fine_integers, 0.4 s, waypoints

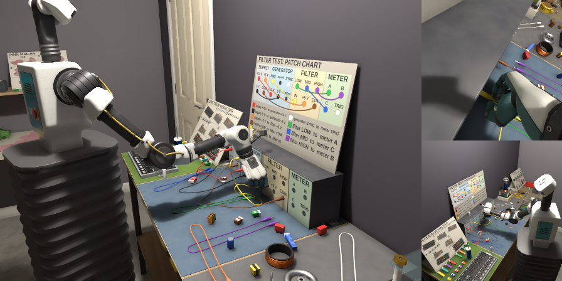R 536 -487 60, 36 23 -91, -24 -91 -32, 11, tips 17 29 106, 17 66 107, 6 43 72, -10 41 62, -22 40 57. Base. Camera -386 -1209 637, 64 70 -32, 73 -69 -3
53644,-48686,6003,-27843,4346,-4669,1080,1662,2881,10618,1746,6604,10746,601,4318,7239,-1010,4056,6166,-2188,3968,5661,0,0,0

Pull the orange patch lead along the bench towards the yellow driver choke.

50875,-48254,8354,-28308,-1990,-3041,1022,1762,2881,10618,1759,6555,10728,639,4341,7432,-1006,4030,6593,-2088,3960,5838,5,0,2
